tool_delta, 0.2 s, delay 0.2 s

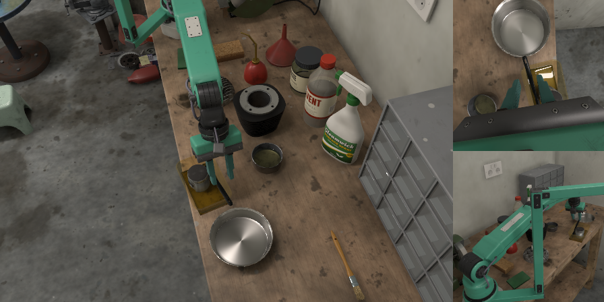R -56 859 548, 7 94 -34, -92 -7 -38, 34. Camera 1841, -4 81 59, 100 5 0

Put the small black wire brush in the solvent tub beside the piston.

R517503422500500500516
